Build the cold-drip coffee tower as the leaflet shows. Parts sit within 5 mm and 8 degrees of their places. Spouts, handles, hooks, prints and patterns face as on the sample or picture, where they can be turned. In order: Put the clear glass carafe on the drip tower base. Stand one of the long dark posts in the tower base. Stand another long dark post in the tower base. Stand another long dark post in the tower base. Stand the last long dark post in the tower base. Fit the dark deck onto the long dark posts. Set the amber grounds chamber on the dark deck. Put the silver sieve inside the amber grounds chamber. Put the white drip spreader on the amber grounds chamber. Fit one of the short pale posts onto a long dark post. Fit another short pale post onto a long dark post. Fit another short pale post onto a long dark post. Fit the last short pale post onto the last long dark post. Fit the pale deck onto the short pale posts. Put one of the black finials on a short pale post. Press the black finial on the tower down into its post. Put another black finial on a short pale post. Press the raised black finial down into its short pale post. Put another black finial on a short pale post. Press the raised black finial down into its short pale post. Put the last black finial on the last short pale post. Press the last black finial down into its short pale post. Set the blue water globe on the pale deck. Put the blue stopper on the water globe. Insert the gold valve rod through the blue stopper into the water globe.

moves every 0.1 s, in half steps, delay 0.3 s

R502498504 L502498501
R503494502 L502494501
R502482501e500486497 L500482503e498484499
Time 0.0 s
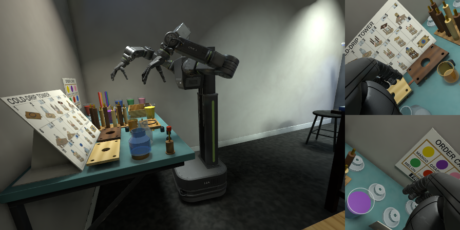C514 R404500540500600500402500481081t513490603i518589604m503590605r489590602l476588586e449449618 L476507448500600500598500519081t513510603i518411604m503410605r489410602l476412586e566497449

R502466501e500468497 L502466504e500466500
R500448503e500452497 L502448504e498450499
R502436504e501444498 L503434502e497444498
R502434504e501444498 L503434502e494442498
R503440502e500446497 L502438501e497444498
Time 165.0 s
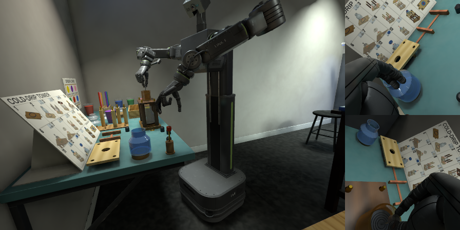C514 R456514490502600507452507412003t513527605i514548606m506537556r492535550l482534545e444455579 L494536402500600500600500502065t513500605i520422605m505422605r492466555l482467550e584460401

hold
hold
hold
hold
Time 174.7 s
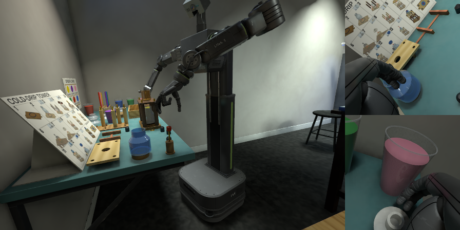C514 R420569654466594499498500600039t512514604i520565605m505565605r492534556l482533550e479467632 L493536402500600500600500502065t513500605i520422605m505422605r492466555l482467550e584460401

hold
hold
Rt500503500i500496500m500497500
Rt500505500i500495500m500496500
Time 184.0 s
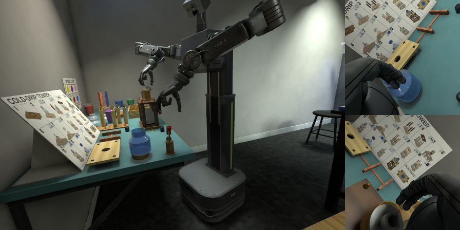C514 R460512491500600500414500449039t513513605i520565605m506565605r491534556l482533550e444447568 L494536402500600500600500502065t513500605i520422605m505422605r492466555l482467550e584460401

hold
R500502503
hold
R500500503
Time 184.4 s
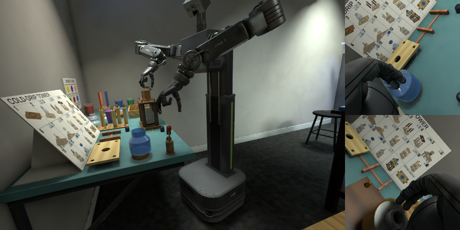C514 R460515492498600498414497449039t513513605i520565605m506565605r491534556l482533550e444446566 L494536402500600500600500502065t513500605i520422605m505422605r492466555l482467550e584460401

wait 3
Rt500506500i500495500m500495501
hold
Rt500506500i500495500m500495500
Rt500506500i500494500m500494500
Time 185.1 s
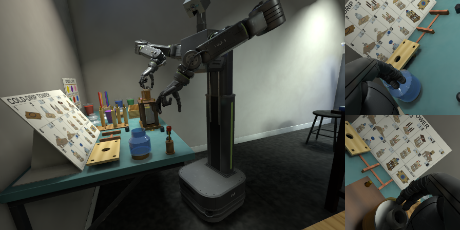C514 R460515492498600498414497449039t513513605i520565605m506565605r491534556l482533550e444446566 L494536402500600500600500502065t513500605i520422605m505422605r492466555l482467550e584460401

Rt500501500i500494500m500498500
Rt500505499i499498500m500498499
Rt501510497i499498499m499497498r500500498l500500499
Rt501516496i499496498m499495498l500500498
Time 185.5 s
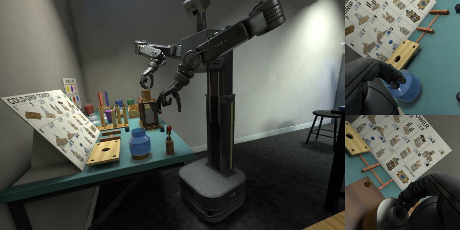C514 R460515492498600498414497449029t513517605i521559606m506559606r491534556l482533550e444446566 L494536402500600500600500502065t513500605i520422605m505422605r492466555l482467550e584460401

R499496502i499494498r500500497l501500498
R496488499m500493498l501500498e504484498
R488486496i499493499r500500498l501501498e506476499
R480488493r500500498e507472498
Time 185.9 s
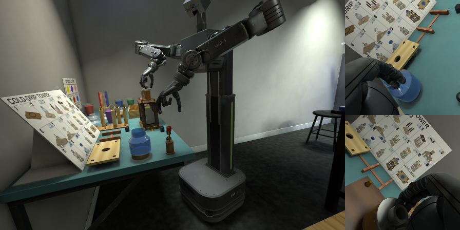C514 R460515492498600498414497449028t513519605i520560605m505559605r491534554l482533549e444446566 L494536402500600500600500502065t513500605i520422605m505422605r492466555l482467550e584460401

R479492494r500500498l500500498e506480499
R485496496
R493498500500500503500r500500498l500500498
hold
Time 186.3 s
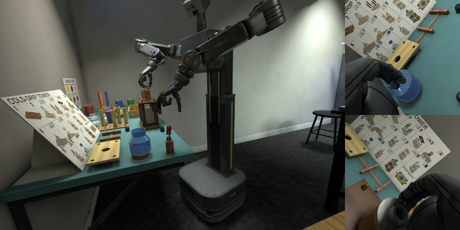C514 R458514491498600498414497449028t512518605i520559605m505559605r492534552l483533546e445443566 L494536402500600500600500502065t513500605i520422605m505422605r492466555l482467550e584460401

hold
Rr500501498l500501499
hold
R502500504500500497500
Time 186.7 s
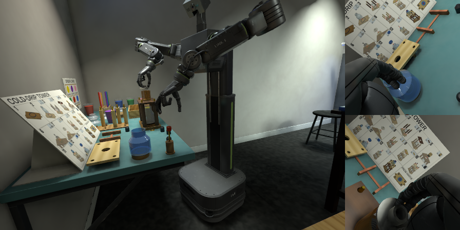C514 R457513490497600498414496449028t512518605i520559606m505559605r492534550l482533544e445442566 L494536402500600500600500502065t513500605i520422605m505422605r492466555l482467550e584460401

R507504508499500494500e502494504
R508510509e502492501
R507514508498500496500e502488497
R504516505e501490496
R500514503
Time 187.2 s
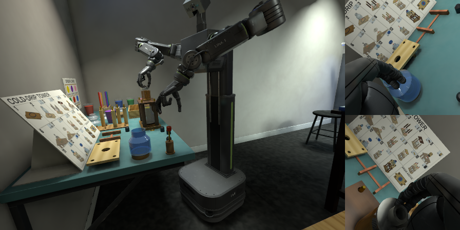C514 R457514490498600498414497449028t512518605i520559606m505559605r492535548l482534544e445442566 L494536402500600500600500502065t513500605i520422605m505422605r492466555l482467550e584460401

R500512503
R500508503
hold
hold
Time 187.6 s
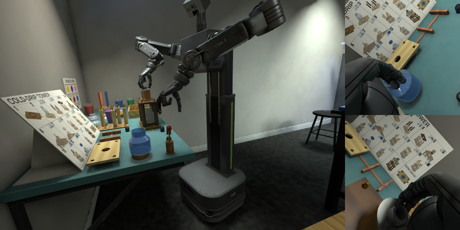C514 R458516491499600498414498449028t512518605i520559606m505559605r492535548l482534544e446440565 L494536402500600500600500502065t513500605i520422605m505422605r492466555l482467550e584460401

hold
Rt501507498i499497499m500497499
Rt501500500i500499500m500499500
Rt500499500i500501500m500501500
Rt500499500i500502500m500502500
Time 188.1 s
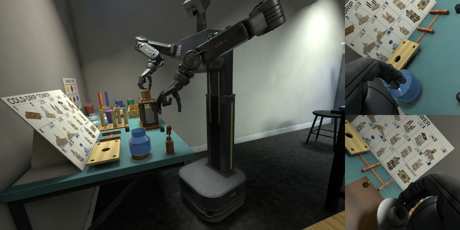C514 R458517491499600498414498449028t512518605i520559605m505559605r492535548l482534544e446441565 L494536402500600500600500502065t513500605i520422605m505422605r492466555l482467550e584460401

Rt500498500i500503500m500503500
Rt500497500i500504500m500504500
Rt500495500i500504500m500506500r500500502l500499502
Rm500506500l501498502
Rt500498500r500499505l500499504
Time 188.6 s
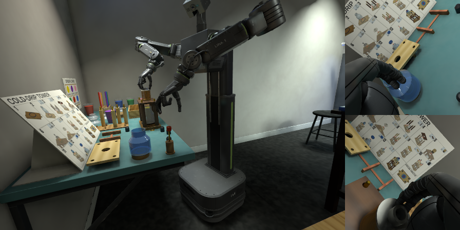C514 R458517491499600498414498449033t512516605i520562605m505561605r492535548l482534544e446441565 L494536402500600500600500502065t513500605i520422605m505422605r492466555l482467550e584460401

Rt500501500m501503501
R498490503r500500502l500500502
R495476504r500500502l500500501
R477470510m500499500l501500501
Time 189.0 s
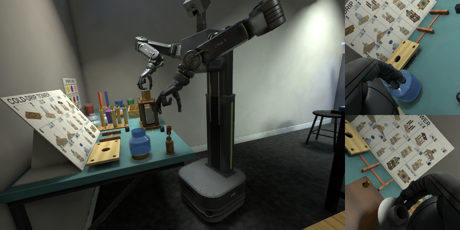C514 R458517491499600498414498449040t512513605i520564605m505566605r492534552l482533547e446441565 L494536402500600500600500502065t513500605i520422605m505422605r492466555l482467550e584460401

R448476519501504498500m500498500r500500502l500500501
R417490528501508498500m499497500r500500502l500500501
R394506535501510498500l500500501e501510558
R381518538500512500500e501516556
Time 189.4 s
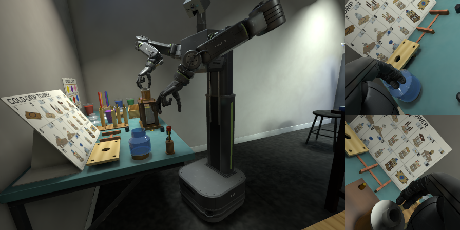C514 R456514492499600498414498449039t512514605i520565605m506567606r492534554l482533548e446439567 L494536402500600500600500502065t513500605i520422605m505422605r492466555l482467550e584460401

R377522540502512501500l501500501e499530552
R377530540502512501500e496546549
R380538540502512501500e495548534
R396556535502512501500e494544515
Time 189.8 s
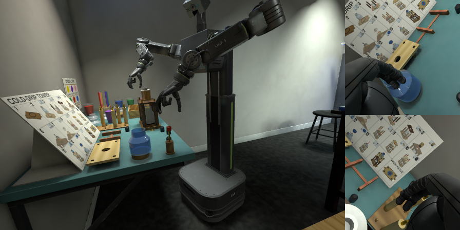C514 R439515496501600498411500454038t512514605i520565605m505565606r492534556l482533549e446440576 L494536402500600500600500502065t513500605i520422605m505422605r492466555l482467550e584460401

R421574528502512501500e491550498
R448580519502512501500e490558493
R474570511e492556491
R489550504
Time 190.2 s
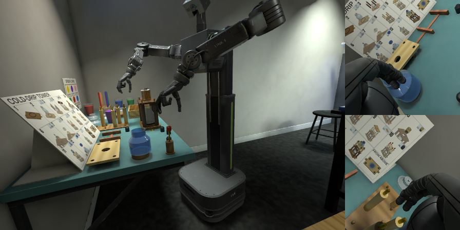C514 R421522502501600499409500459038t512514605i520565605m505564606r492534556l482533550e446447582 L494536402500600500600500502065t513500605i520422605m505422605r492466555l482467550e584460401

R498528503
R500512503499502502500
hold
hold
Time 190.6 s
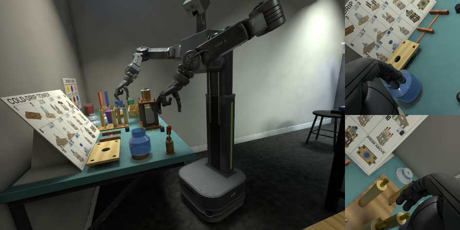C514 R416533504501600500407501463038t512514605i520565605m505564606r492534556l482533550e444455581 L494536402500600500600500502065t513500605i520422605m505422605r492466555l482467550e585460401

hold
R503512500
R504526498
R504546498
R503560500
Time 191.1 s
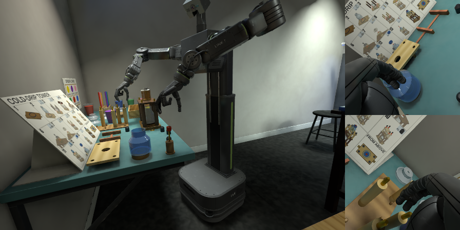C514 R415534504500600500407500464038t512514605i520565605m505564606r492534556l482533550e444456581 L494536402500600500600500502065t513500605i520422605m505422605r492466555l482467550e585460401

R502566501
R502562501
R500552503
R502540501e499522484
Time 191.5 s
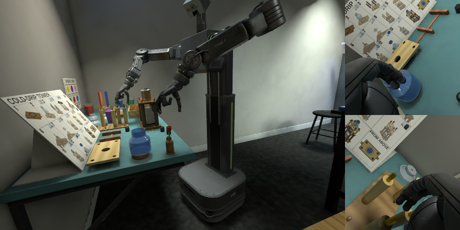C514 R416540503500600500407500464038t512514605i520565605m505564606r492534556l482533550e444460579 L494536402500600500600500502065t513500605i520422605m505422605r492466555l482467550e585460401

R502524501e499512484
R503512502
hold
hold
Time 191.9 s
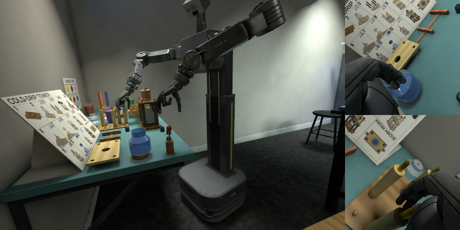C514 R416550503500600500407500464038t512514605i520565605m505564606r492534556l482533550e444466576 L494536402500600500600500502065t513500605i520422605m505422605r492466555l482467550e584460401

hold
Rt500503500i500497500m500496500
Rt500505500i500495500m500494500
Rt500505500i500495500
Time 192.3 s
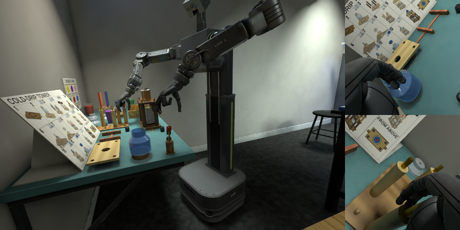C514 R416551503500600500407500464038t512514605i520565605m505564606r492534556l482533550e444466576 L494536402500600500600500502065t513500605i520422605m505422605r492466555l482467550e584459401

Rt500505500i500495500m500494500
Rt500505500i500495500m500494500
Rt500505500i500495500m500494500
Rt500505500i500494500m500494500
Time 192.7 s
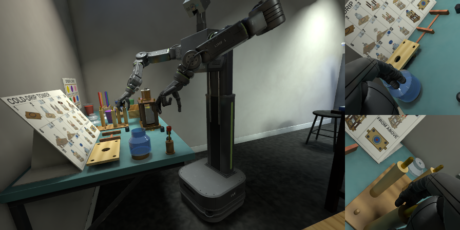C514 R416551503500600500407500464027t512519605i520559605m505558606r492534556l482533550e444466576 L494536402500600500600500502065t513500605i520422605m505422605r492466555l482467550e584460401

Rt500500499i500494500m500499499
Ri500494500
Rt501508498i499498499m500496498r500500499
Rt501515497i499497498m500493498r500500497l500500498
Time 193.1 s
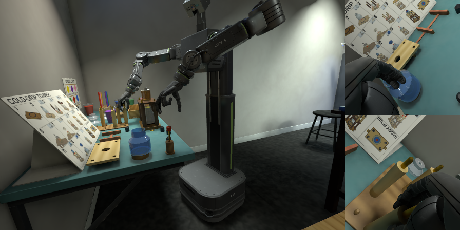C514 R416551503500600500407500464020t513522605i520554606m505554606r492534556l482533550e444466576 L494536402500600500600500502065t513500605i520422605m505422605r492466555l482467550e584460401

Rt501513498i499499499m500495499
R502496501i499496499m500494498
R502482501500498500500t501511497i499495498m500493497r500500498l501500498
R502462501500494500500i499494498m500492497r500500498
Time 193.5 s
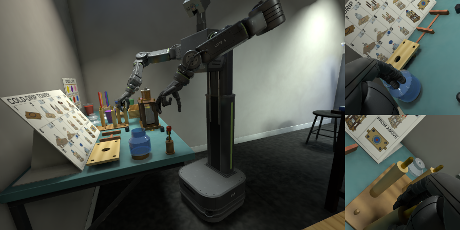C514 R416551503500600500407500464018t513523604i520553605m505553606r492534554l482533549e444466576 L494536402500600500600500502065t513500605i520422605m505422605r492466555l482467550e584460401

R500430503500490500500t500512497r500500498l501500498
R503402500500486500500r500500498l500500498e504442528 Le494500501
R508380493500482500500t500514496m500491497r500500498e507428528
R516372482500478500500t501516495i499494498m500490496r500500498l500500498
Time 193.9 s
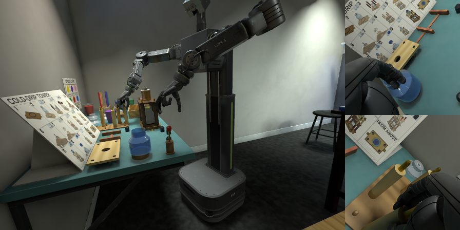C514 R416547503500600500407500462018t513523605i520553605m505553606r492534552l483533547e444465577 L494536402500600500600500502065t513500605i520422605m505422605r492466555l482467550e584460401

R532376464500476500500r500500498l500501498
R548386443500474500500
R564406425500474500500r500501499
R578424413500476500500e500456437
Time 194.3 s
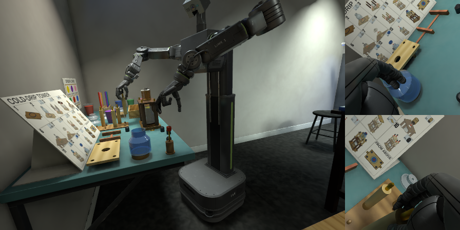C514 R417529502500600500412500453017t513523604i520552605m505553606r492533549l482533545e445455582 L494536402500600500600500502065t513500605i520422605m505422605r492466555l482467550e584460401

R590438413500476500500e501458428
R600444417500476500500t500516495r499501499l500501499e504460428
R609448432501476498500e506464435
R616448445500478500500e509464444
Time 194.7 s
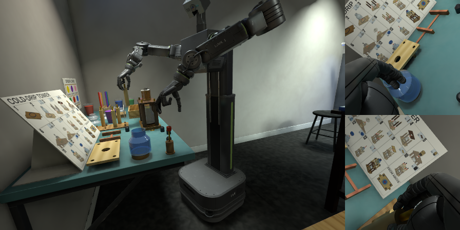C514 R427514490500600500419500442017t513523604i520552605m505553606r492534548l482534543e445447577 L494536402500600500600500502065t513500605i520422605m505422605r492466555l482467550e584460401

R624450461498478499500e512464451
R627452470498478499500
R623464480498478499500i500495499m499489495r500501499
R614480485500480500500
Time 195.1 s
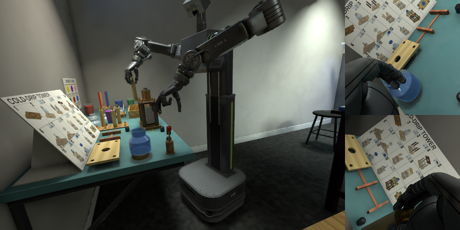C514 R444506478499600500427500432017t513523604i520552605m505553606r491535547l482535543e446440567 L494536402500600500600500502065t513500605i520422605m505422605r492466555l482467550e584460401

R582504491501486498500
R548522496
R522524501
R508516503
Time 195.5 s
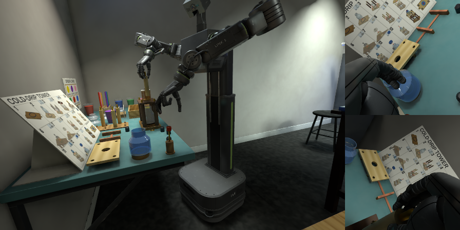C514 R463501474499600500435499424017t513523604i520552605m505553606r491536547l482535542e448435560 L494536402500600500600500502065t513500605i520422605m505422605r492466555l482467550e584460401

hold
hold
hold
R512498504497500500500t500518494i499494498m500488494
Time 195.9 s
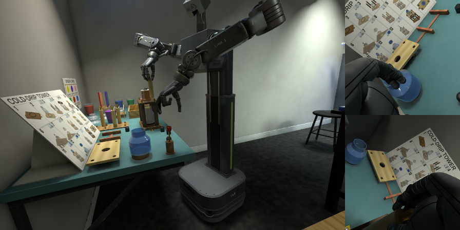C514 R467504474500600500437500422017t513523604i521552605m504553606r491536547l482535542e448437556 L494536402500600500600500502065t513500605i520422605m505422605r492466555l482467550e584460401

R520498507494500501500t500523492i498492497m500485492
R520506507e502500494
R514514505t500524491
R508524503t501524491
R503526502
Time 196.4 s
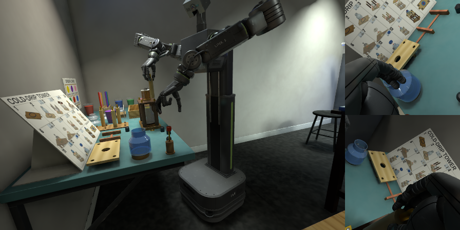C514 R469504474500600499437499422016t513523604i520551605m505553605r491536547l482535542e448437556 L494536402500600500600500502065t513500605i520422605m505422605r492466555l482467550e584460401

R502520504
hold
hold
hold
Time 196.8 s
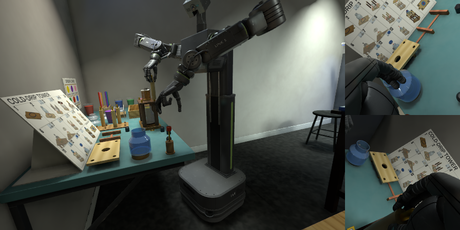C514 R470507474500600498437498422016t513524604i520552605m505553605r491536547l482535542e448438555 L494536402500600500600500502065t513500605i520422605m505422605r492466555l482467550e584460401

R498514503t501527490i498490497m500483492
R496520502t502531486i498488496m500481490
R498524503t502532486
R498526503
